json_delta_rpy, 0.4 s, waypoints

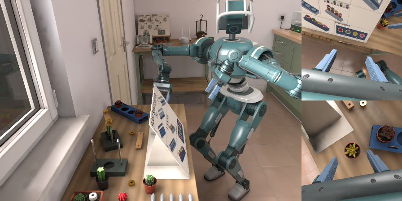R 507 -96 863, 42 27 -87, 55 -84 1, 75. L 420 215 1005, 41 -29 -87, -57 -82 0, 75. Base. Camera 1224 983 1475, -47 -78 -41, -84 54 -6

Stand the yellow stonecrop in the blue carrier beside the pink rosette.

{"right": {"position": {"x": 24.0, "y": 15.6, "z": -55.6}, "rotation": {"roll": 0.2, "pitch": 0.1, "yaw": -0.1}}, "left": {"position": {"x": 0.0, "y": -0.1, "z": 0.0}}}
